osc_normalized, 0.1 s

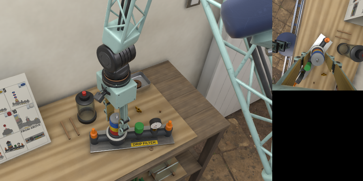R 571 155 975, 1 0 -100, 99 11 1, 68. Base. Camera 42 434 1805, 56 -38 -73, -51 -86 5

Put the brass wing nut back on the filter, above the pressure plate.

[0.000, 0.000, 0.038, 0.000, 0.000, -0.041, 0.22, 0.000, 0.000, 0.000]
